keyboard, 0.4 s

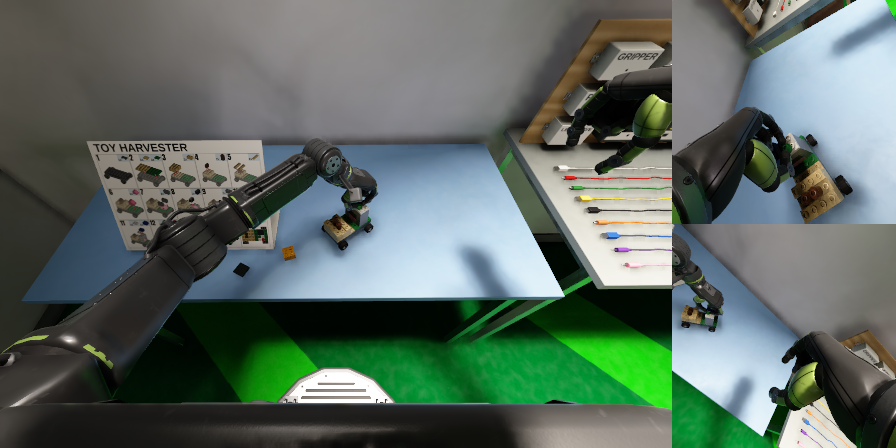R 357 246 305, 0 100 -1, -17 1 99, 27, tips 15 17 124, 15 76 125, 6 43 74, -10 41 66, -21 39 60. L 61 561 465, -3 100 -2, -86 -4 -52, 3, tips 17 -33 107, 19 -58 108, 6 -45 63, -10 -43 56, -22 -42 51. Base. Head 0 54. Camera 1419, 0 81 59, 100 0 0

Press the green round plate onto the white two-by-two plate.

L> a1 f1 w1 x3
